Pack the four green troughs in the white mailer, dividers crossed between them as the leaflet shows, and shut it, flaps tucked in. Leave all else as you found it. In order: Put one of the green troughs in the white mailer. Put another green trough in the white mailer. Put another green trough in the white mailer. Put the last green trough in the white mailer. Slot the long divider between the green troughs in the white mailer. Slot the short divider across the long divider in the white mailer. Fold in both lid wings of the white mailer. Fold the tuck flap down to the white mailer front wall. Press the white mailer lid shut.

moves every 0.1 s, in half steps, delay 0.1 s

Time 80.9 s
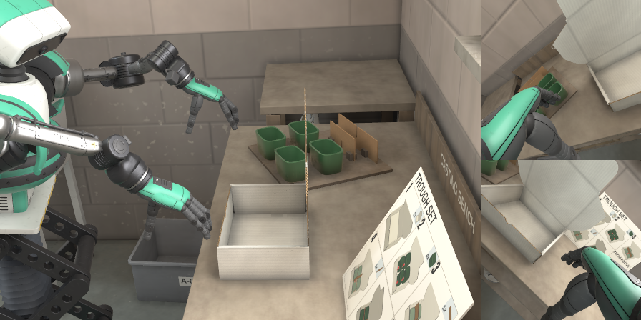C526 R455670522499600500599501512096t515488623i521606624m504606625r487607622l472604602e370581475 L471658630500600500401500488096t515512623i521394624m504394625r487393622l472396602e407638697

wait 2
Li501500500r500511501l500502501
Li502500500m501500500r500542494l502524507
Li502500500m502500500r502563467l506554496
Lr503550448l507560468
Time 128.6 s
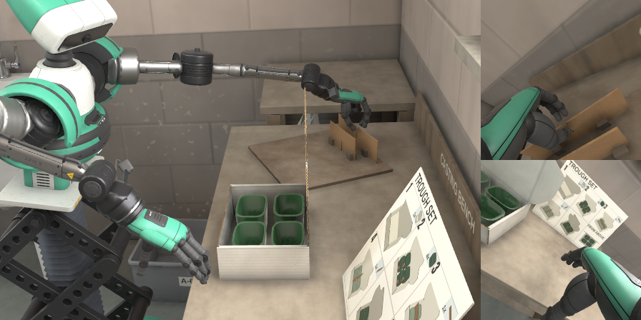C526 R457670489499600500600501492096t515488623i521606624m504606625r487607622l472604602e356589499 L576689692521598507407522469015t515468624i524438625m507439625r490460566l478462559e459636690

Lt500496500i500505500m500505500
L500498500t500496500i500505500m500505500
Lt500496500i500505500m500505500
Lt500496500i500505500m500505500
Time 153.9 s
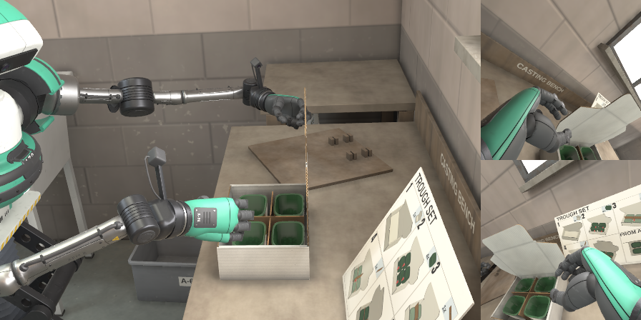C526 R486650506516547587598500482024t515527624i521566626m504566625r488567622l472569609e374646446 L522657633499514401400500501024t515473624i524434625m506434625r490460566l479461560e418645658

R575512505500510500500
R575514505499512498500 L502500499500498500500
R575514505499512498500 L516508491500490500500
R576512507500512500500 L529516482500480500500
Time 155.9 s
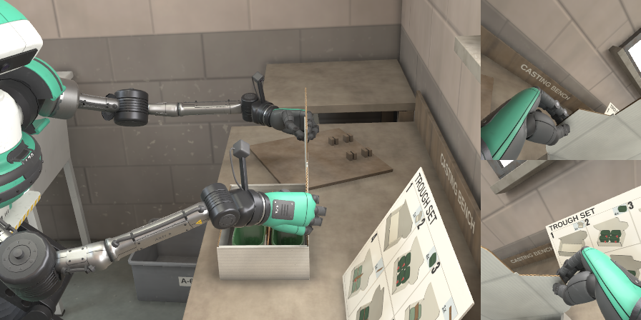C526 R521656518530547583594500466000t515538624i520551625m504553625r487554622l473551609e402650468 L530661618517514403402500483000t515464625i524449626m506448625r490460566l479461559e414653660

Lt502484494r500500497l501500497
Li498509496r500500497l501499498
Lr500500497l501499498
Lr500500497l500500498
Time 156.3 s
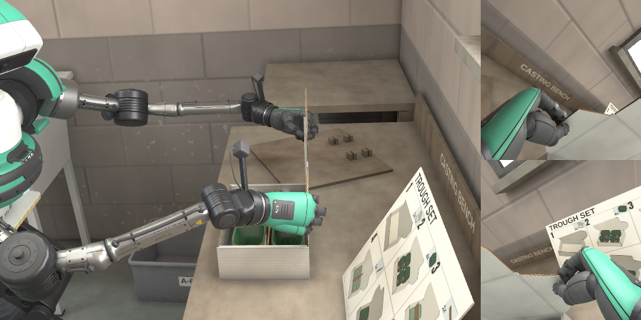C526 R521656518530547583594500466000t515538624i520551625m504553625r487554622l473550609e402650468 L530661618517514403402500483000t515463624i523450626m506449625r490460562l479461556e414653660

R494500502500506500500 L491500501500494500500
R481500504500516500500 L480500502500486500500r500499497l500500498
R465502510500526503500 L467500499500480500500
R458502518500532503500 L458500493500474500500
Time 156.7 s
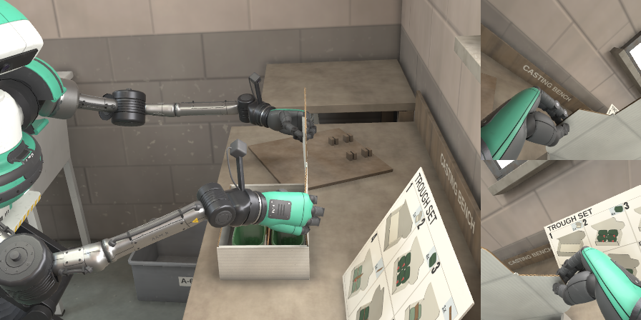C526 R520656518534547581592500461000t515538624i520551625m504554625r487555622l473550609e400650465 L528661618522514404403500478000t515463624i524450625m506449625r491460559l479460553e410655664

R460502526501534502500m501495498r501495498 L457498484500472500500i497508497r499499498l500499499
R463500534502534499500 L458496473499474498500
R466500542502534499500e498530518 L460494465497476500500e488426541
R471500545503534500500 L462496461497474500500r500498499l500499499e502424526
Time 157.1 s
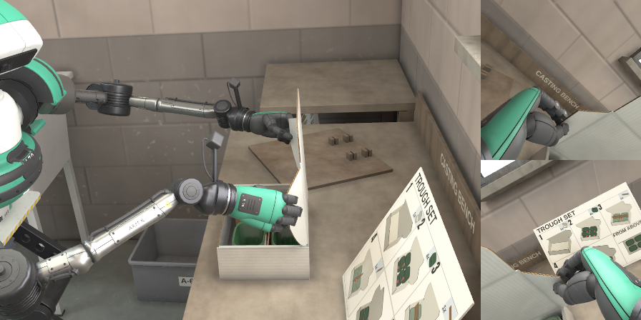C526 R512656521553548570580500439000t515539624i520552625m504553625r488554622l473550609e395655462 L521661616542515410409501458000t515462624i523450626m506449625r490459557l479459552e399649677

R475500548503536500500t502514495i500490496r500499499 L467498462500472500500
R481500548500536500500 L472500458500472500500
R486500552500536500500 L478500456501472502500
R490500551500536500500t500515494i499491496m500499499 L482500454501474502500
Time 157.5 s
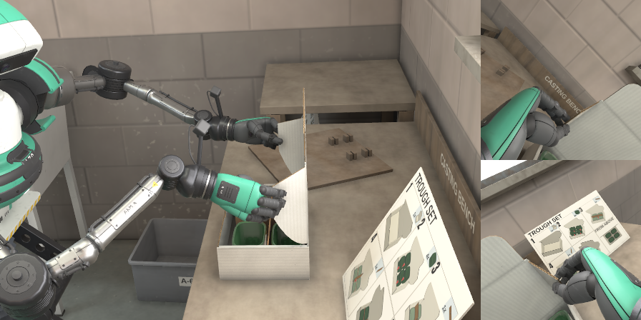C526 R507656529570547553560500420000t516539624i521553625m505551624r488551620l473550609e398661470 L514661610560513421421500439000t515464624i523450626m505450625r490457556l478458551e400638680

R488504545500536500500 L482504454501474502500
R482508540501534502500e530506565 L478510459500474500500
R473514532501528502500 L474516467500480500500t501481493m500507497
R466522522500514500500 L472522478501490502500
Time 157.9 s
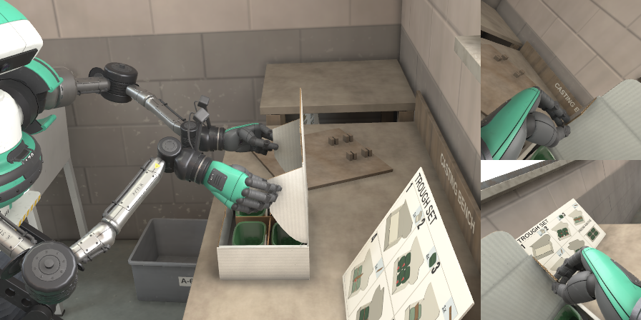C526 R505657536583547532536500407000t517539624i521555626m504553625r488551620l473550609e405664484 L511662605577513437437500422002t515466625i523450626m506449625r490457556l478458551e405640676

R462530513 L469528488
R460536506500498503500 L468534493
R464540504 L472538495
R467542502e478516484 L477538499
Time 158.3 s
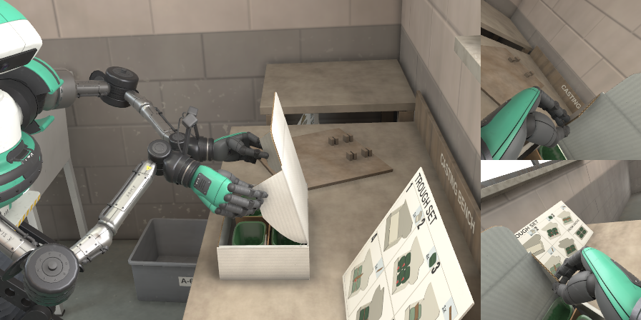C526 R497662538585546525528500404000t516539624i522556626m504553625r488551620l473550609e402668486 L504667604581513442442501419003t514466625i524449626m506448626r490457556l478458551e404643676

R471544501t499513495m500497499e478514484 L480538500
R476544500e479514488 L484536499
R481542501i498487495e481514491 L488534497
R488536504e486510495 L491528494t505481494i498509497
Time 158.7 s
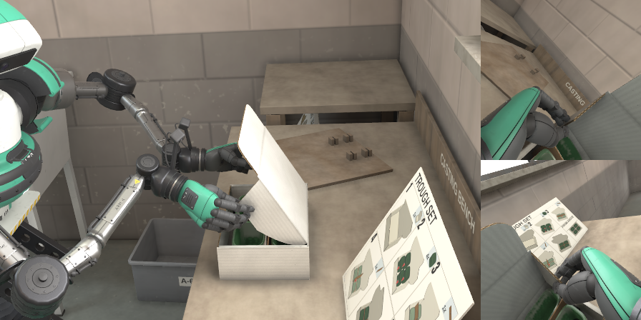C526 R490669538585546525529500404000t516540624i522556626m504553625r488551620l473550609e397671482 L499674605580513442441500419002t513466624i523449626m506448626r490457556l478458551e401645677

R494526505 L495522494498504501500
R498516504
hold
hold
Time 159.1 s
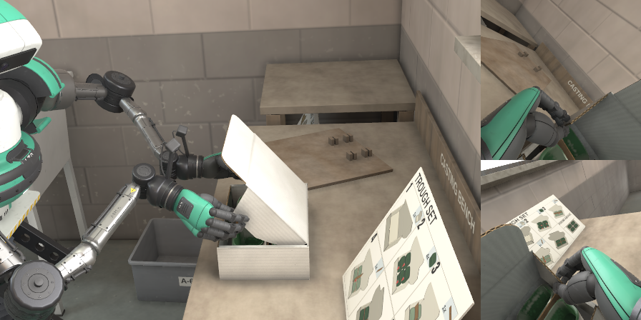C526 R488674538585546525529500404000t515540624i520556626m504553625r488551620l473550609e395673482 L497679605580513441441500419002t513465625i524449626m506448626r490457556l478458551e401646677

Rt500508497i500492497m500498499
R503506500t500501500i500499500m500499500 Lt506481493m499509495
Rt500499500i500501500m500501500r500501500l500501500
R497506500t500499500i500502500m500502500r500502500l500502500
R472504498t500498500i500502500m500503500r500503500l500503500
R449502490498498501500t500497500i500502500m500503500r500503500l500503500
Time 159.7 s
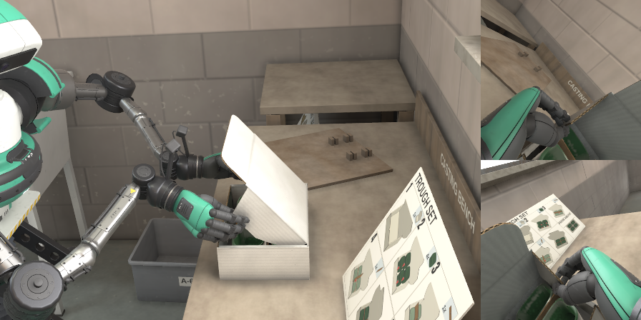C526 R487675538585547526529500404003t516538624i521558626m504555625r488552620l473551609e395673481 L497679605580513441441500419002t514465625i524449626m506448626r490457556l478458551e401646677

R453500462492490506500t500492500i500506499m500508500r500510501l500509500e467490445
R472496437484482512500t500487500i500511498m500513500r500510500l500519500e464470420
R490484428479478515500t499483500i500515499m500515500r500513501l500523500e469456419
R503470439476476518500t499482500i500516500m500516500r500515501l500517500e479448434
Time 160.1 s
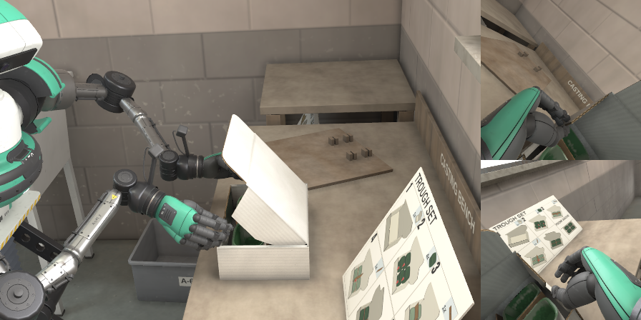C526 R478674531581552529536496407018t516530624i521565625m504563625r488561621l472561610e388671470 L497679605580513441441500419001t514465624i524449626m506448625r490457556l478458551e401647677

R517446463476474518500t500481500i500516500m500518500r500518501l500519499e503446456
R528428485476474515500t500481500i500517500m500519500r500521500l500515499e525448480 Lt506480493
R535418497476474515500t500482500i500517500m500518500r500518500l501515497e538450495
R538412502477474516500t500489500r500515500e546448506
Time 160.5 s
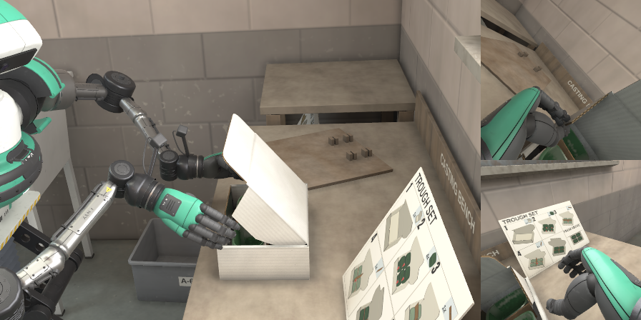C526 R481665522568566532554485417064t515507624i521586625m504586625r488583622l472588609e388660460 L497679605580513442441500419002t515465625i524449626m506448625r490457556l478458551e401647677

R538410502477476516500l500506497e548448512
R538412502475476516500e549446517
R536416506476474515500e548444522
R535424511477474516500e547444528
